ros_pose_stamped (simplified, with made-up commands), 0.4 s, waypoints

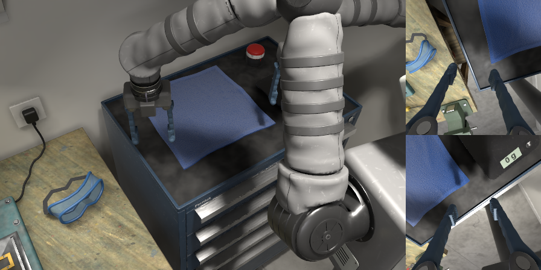R 426 36 145, -1 0 -100, -28 -96 0, 70. L 424 412 136, 4 -3 -100, -28 -96 2, 70. Camera -208 544 847, 62 -26 -74, -36 -93 2
right_pose: {position: {x: 0.4258, y: 0.0360, z: 0.1453}, orientation: {x: 0.990, y: -0.142, z: -0.004, w: 0.002}}
right_gripper: {position: 0.0705}
left_pose: {position: {x: 0.4237, y: 0.4118, z: 0.1361}, orientation: {x: 0.990, y: -0.142, z: 0.021, w: 0.012}}
left_gripper: {position: 0.0705}

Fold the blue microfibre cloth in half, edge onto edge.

right_pose: {position: {x: 0.4753, y: 0.0563, z: 0.0800}, orientation: {x: 0.869, y: -0.495, z: -0.001, w: 0.000}}
right_gripper: {position: 0.0423}
left_pose: {position: {x: 0.4240, y: 0.3557, z: 0.0901}, orientation: {x: 0.903, y: -0.428, z: 0.031, w: 0.023}}
left_gripper: {position: 0.0413}
